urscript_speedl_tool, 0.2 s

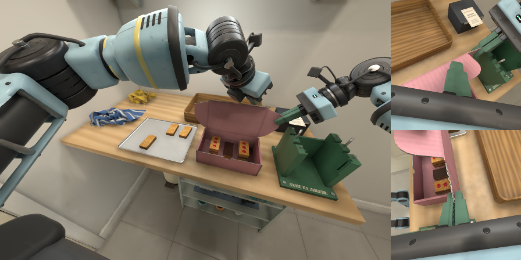R 279 251 358, -67 72 19, 28 0 96, 1. L 178 179 360, 60 70 39, 56 -1 -83, 0. Base. Head 17 39. Camera 402, 0 63 77, 100 0 0

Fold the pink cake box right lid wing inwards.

speedl(in_tool([0.000, -0.002, 0.001, 0.01, 0.01, 0.01]), a=5) # right
rq_move(255) # right
speedl(in_tool([-0.091, 0.002, 0.087, 0.00, 0.00, 0.00]), a=5) # left
rq_move(255) # left
set_base([0.000, 0.000, 0.00])
set_head([0.00, 0.00])
